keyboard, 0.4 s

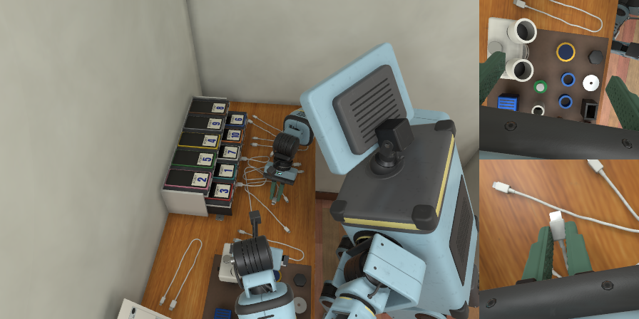R 82 1066 666, -18 86 -47, -93 0 36, 15. L 16 847 355, 9 91 40, 97 0 -24, 110. Base. Camera 1125, -4 78 62, 100 5 0

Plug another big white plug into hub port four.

R> a34 w45 e28 x15
